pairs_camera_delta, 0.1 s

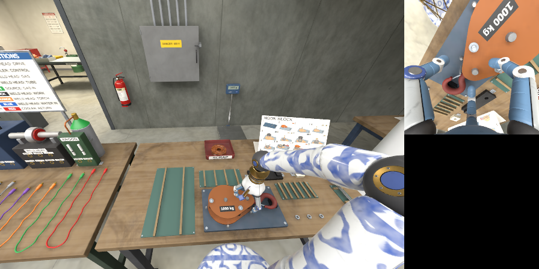R 210 291 672, -2 79 61, -24 -60 77, 78, tips 0 -54 147, 38 22 145, -37 21 144. Base. Camera 743, 0 -80 -60

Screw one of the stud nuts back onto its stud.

position x=+30 y=+3 z=-2 rotation rx=+0.0 ry=+4.8 rz=+3.6 grip=-20 thumb thumb_x=+0 thumb_y=+9 thumb_z=+0 index index_x=-11 index_y=-6 index_z=-13 middle middle_x=+11 middle_y=-7 middle_z=-12 | base forward=+0 left=+0 turn_left=+0.0
